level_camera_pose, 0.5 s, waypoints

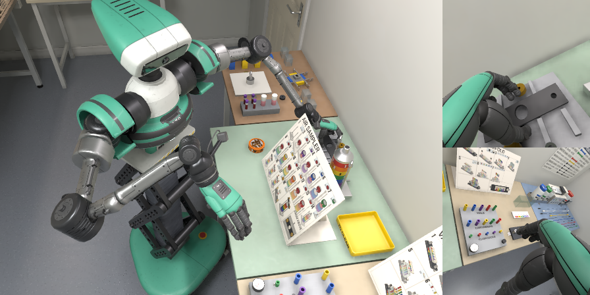R 30 780 502, 0 100 0, 80 0 -60, 96, tips 15 -12 123, 21 106 124, 4 106 125, -13 107 122, -28 104 102. L 516 1158 1143, 21 96 -20, -97 18 -18, 54, tips 15 -12 125, 24 -81 125, 6 -81 125, -10 -40 66, -21 -40 59. Base. Camera 1188, 1 72 69, 100 -2 0
R507695375500600500580500440096t500500500i500500500m500500500r500500500l500500500 L629790536521596480403518482054t500500500i500500500m500500500r500500500l500500500 B500500500

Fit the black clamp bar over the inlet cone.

L629791536522596481403518481054t500501500r500499500
